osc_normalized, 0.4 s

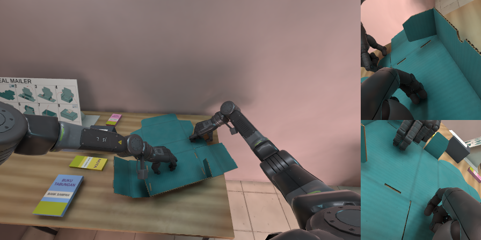R 503 -296 1, 2 11 -99, 19 98 12, 32, tips 15 14 108, 16 78 107, 6 44 74, -10 40 66, -21 39 60. L 410 -85 17, 0 0 -100, -4 100 0, 39, tips 16 -19 124, 24 -74 124, 6 -73 124, -10 -41 61, -22 -40 55. Base. Camera 75 -32 613, 69 -25 -68, -34 -94 0

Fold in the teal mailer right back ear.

[-0.002, 0.009, 0.076, 0.138, -0.031, -0.010, 0.63, 0.001, 0.012, -0.006, 0.000, 0.000, 0.000, 0.000, 0.000, 0.000, 0.000, 0.000, 0.000, 0.000, 0.000, 0.000, 0.000, 0.000, 0.000, 0.000, 0.000, 0.000, 0.24, 0.000, 0.000, 0.000, 0.000, 0.000, 0.000, 0.000, 0.000, 0.000, 0.000, 0.000, 0.000, 0.000, 0.000, 0.000, 0.000, 0.000, 0.000]
